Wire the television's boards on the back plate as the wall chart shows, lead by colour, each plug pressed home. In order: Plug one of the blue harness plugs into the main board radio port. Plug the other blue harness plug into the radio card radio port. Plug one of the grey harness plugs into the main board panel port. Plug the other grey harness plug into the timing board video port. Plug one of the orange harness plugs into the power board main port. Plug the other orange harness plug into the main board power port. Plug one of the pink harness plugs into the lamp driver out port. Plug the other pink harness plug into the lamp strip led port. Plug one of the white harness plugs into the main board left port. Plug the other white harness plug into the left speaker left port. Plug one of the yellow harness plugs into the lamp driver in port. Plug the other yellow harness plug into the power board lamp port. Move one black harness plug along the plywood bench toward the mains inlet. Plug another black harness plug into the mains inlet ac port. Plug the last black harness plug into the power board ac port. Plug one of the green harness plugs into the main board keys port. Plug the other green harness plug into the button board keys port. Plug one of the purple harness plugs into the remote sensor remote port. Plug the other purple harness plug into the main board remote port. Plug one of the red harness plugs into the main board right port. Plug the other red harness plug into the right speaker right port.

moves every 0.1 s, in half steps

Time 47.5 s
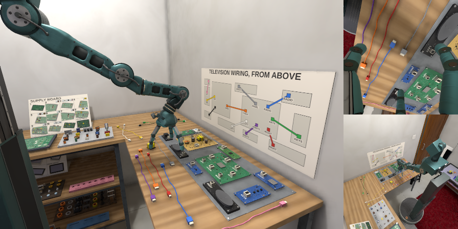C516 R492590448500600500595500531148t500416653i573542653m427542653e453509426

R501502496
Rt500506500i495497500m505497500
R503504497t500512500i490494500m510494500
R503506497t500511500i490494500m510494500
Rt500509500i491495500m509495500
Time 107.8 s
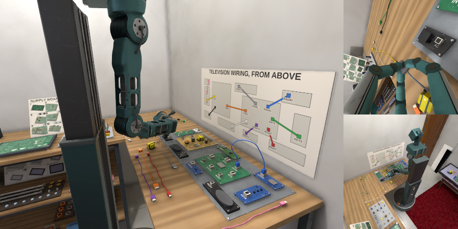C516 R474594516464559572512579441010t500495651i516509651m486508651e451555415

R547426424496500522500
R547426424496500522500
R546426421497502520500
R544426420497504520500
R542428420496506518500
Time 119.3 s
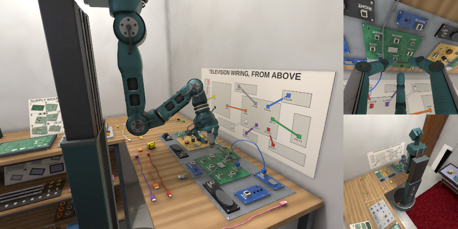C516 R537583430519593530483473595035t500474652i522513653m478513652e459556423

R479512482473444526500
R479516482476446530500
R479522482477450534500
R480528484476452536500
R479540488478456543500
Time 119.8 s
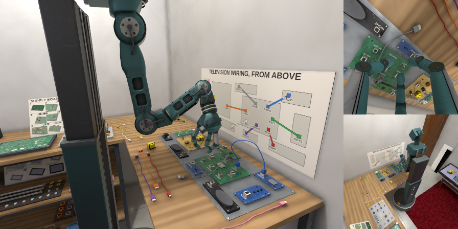C516 R531587425482598509446482583035t500474652i522513653m478513652e467556424

R477550492478462547500
R479554494481472553500
R481556499481480557500
R482552502481490557500
R483546505483496553500
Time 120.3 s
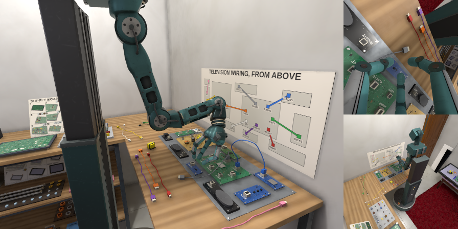C516 R525600424439577485440467573035t500474652i522513653m478513652e480553429

R480536503485500546500
R476528502488504538500
R471524498491504524500
R467520492496502511500
R471514492
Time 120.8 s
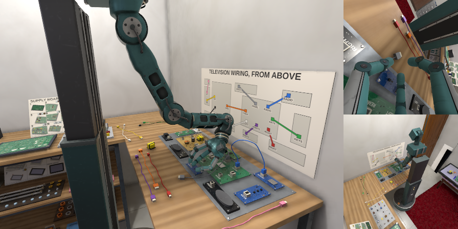C516 R519607424418554479453458578035t500474652i522513653m478513652e491549432

hold
hold
R496500499
hold
R487504495
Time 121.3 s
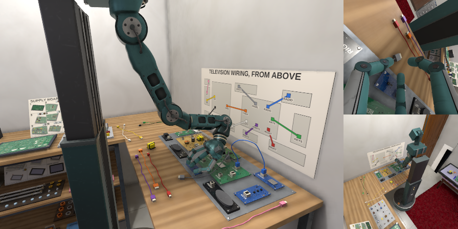C516 R518608424418554479453458578035t500474652i522513653m478513652e490550432

R476512489
R464520482501500498500
R456526480
R455528484
R460526494
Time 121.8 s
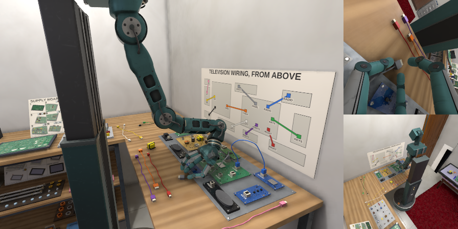C516 R510613421419555479452458578035t500474652i522513653m478513652e482552429

R468520499
R477512500
R485506499
hold
hold
Rt500502501i497498500m501499501
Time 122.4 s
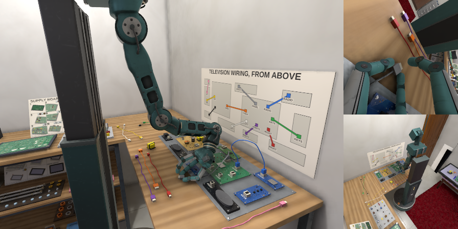C516 R506616421419555479452459578034t500476652i522513653m479512652e479553429

Rt500503501i495497500m503498501
Rt500504501
Rt500505500i495497500m504498500
Rt500500499i495497500m499500500
Rt500499500i495497500
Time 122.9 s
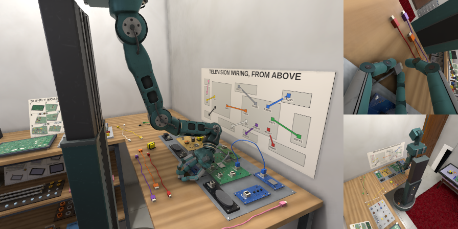C516 R506616421419555479452458577024t500480653i516509653m481511653e479553429

Ri495497500m499500500
Ri495497500
Ri495497500
Ri495497499
Ri495497499
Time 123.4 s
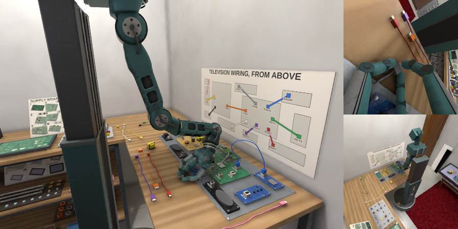C516 R506616421419555479452458577019t500479653i509505653m481511652e479553429

Rt500501500
Rt500512495i486492491m514492493
Rt500523488i476486479m527484482
Rt500528483i471483472m534480474
R496500499t500524486i479488481m531482478
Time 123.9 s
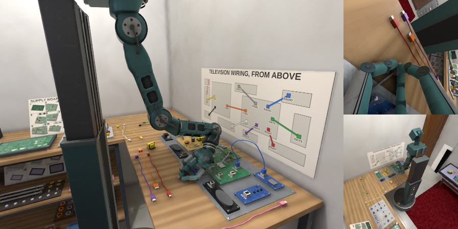C516 R505616421419554479453458578009t500483651i499499647m483510651e479553429

Rt500526484i478487479m533481474
hold
hold
Ri502501503m534481474
Ri504502504
Ri505503505
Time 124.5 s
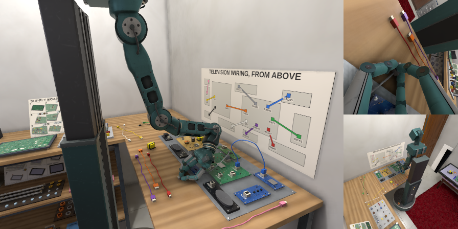C516 R505616421419554479453458577008t500483651i500500649m483510651e479553429

hold
Ri501501500
Rt500524485i498499497
hold
hold
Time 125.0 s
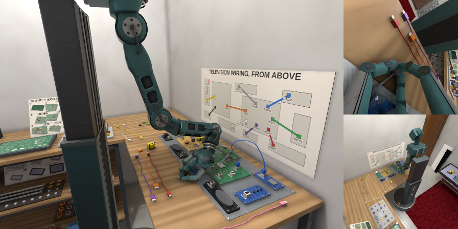C516 R506616421419555479452458577009t500484650i502501649m483510651e479553429

hold
R496486499
R498472499502502501500
R511468500513504505500
R525470503524508509500
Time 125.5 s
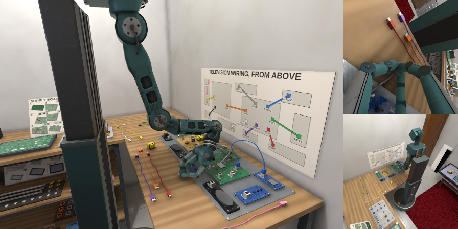C516 R506612421418554482454455577009t500484650i502501649m483510651e479553428

R547472505539516514500
R561472507550520516500
R574466512555524512500
R579460516557528506500
R575452521555536501500
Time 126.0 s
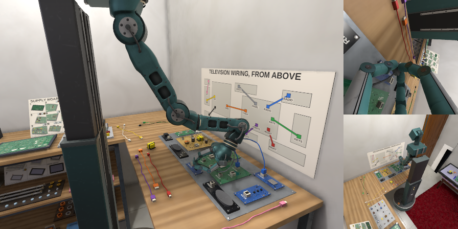C516 R523604426412543519474422556009t500484650i502501649m483510651e500545423

R569448525550542497500
R563446532543548492500
R559448537538552490500
R551452540531556492500
R544456542527560497500
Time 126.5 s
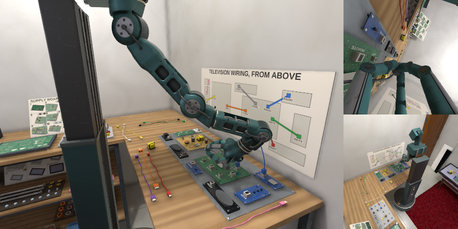C516 R538594436430524568495404529009t500484650i502501649m483510651e512536413

R535462545521560506500
R530466545517560513500
R527472544513558522500
R521478542511556528500
R517480540509552533500
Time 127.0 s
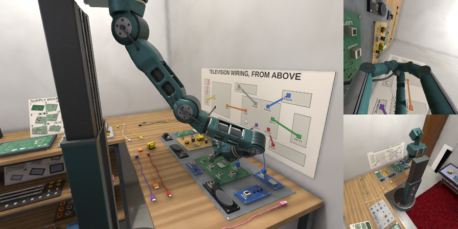C516 R547589449472501596526404509009t500484650i502501649m483510651e505541410

R514484537509550539500
R513488535508548543500
R512490532506546547500
R511492529507542550500
R511492528507540550500
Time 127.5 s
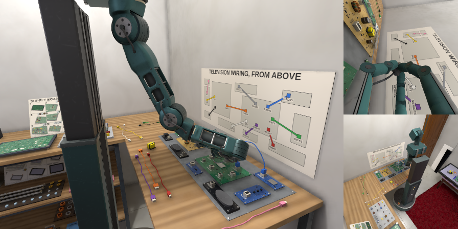C516 R553587458515493599562423485009t500484650i502501649m483510651e492548414

R510494525506536553500
R507496522507534556500
R508494520507532558500
R508494518507532558500
R506496517506530560500
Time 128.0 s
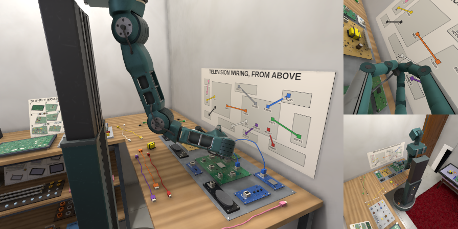C516 R557586464545504589583461460009t500484650i502501649m483510651e480553418

R506496517506530560500
R507496515506528560500
R506496513508528558500
R507498511508528558500
R506498513508526560500
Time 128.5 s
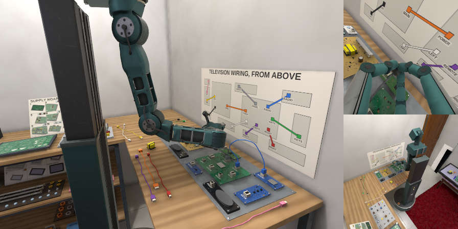C516 R560586468558528576578508438009t500484650i502501649m483510651e472555421

R506498513508526560500
R509500512508526560500
R507502511508526560500
R507504511508526560500
R505506510507528558500
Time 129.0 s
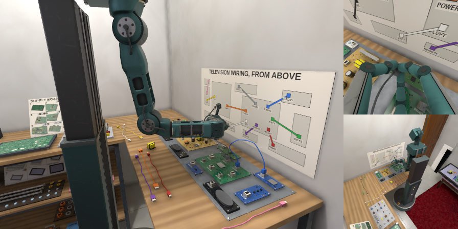C516 R563587471552555566546547425009t500484650i502501649m483510651e470555423

R507508509507528558500
R507512509508526558500
R507516509508526560500
R505522508508528560500
R505526508506528560500
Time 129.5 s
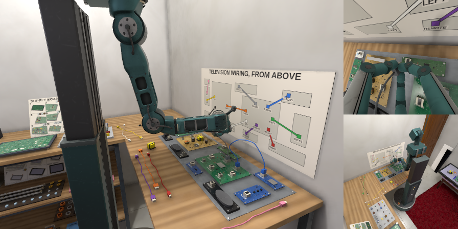C516 R565591474532574559497563423009t500484650i502501649m483510651e474554424

R505532508507528558500
R504534506507528558500
R502536505507528558500
R502536505504526553500
R499540504503518537500
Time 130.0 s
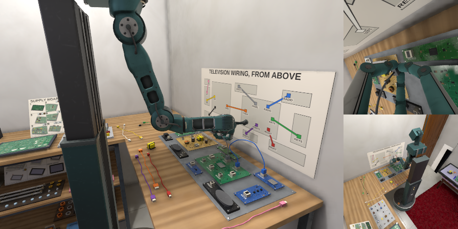C516 R566600476506581559448553433009t500484650i502501649m483510651e483552425

R496544501501510520500
R496540499500506506500
R494530498
R494516498
hold
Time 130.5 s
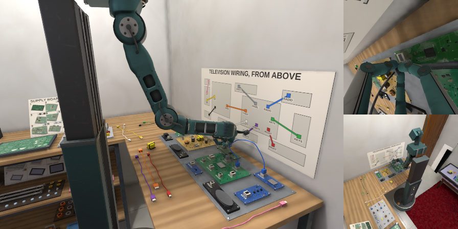C516 R566609477501581559440548436009t500484650i502501649m483510651e486551425

hold
R496498499500500500500
hold
R496498499
R500498500
R504498501
R505500504
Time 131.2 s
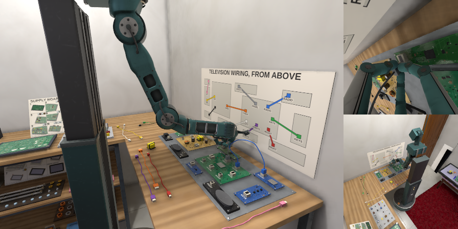C516 R567609477501581559440548436009t500484650i502501649m483510651e487551425

R505500504498500499500
R505500504
R504500501
R502500501
hold
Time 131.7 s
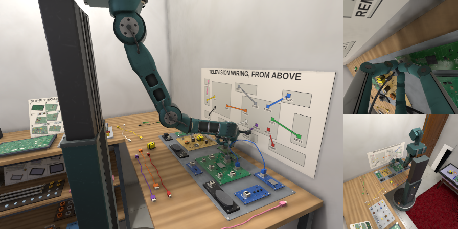C516 R570610478501581558440547435009t500484650i502501649m483510651e490550426

hold
R494496498
hold
R494498498499498497500
R494500498498496495500
R494502500498496495500
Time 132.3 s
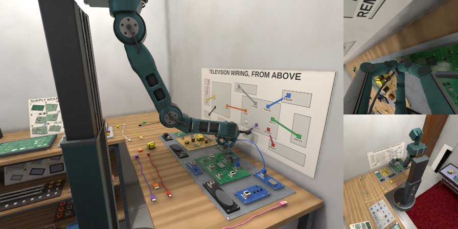C516 R570610478502582557442548434009t500484650i502501649m483510651e490550426

R494502500
R494502498501498498500
R494502498
R494502498
hold
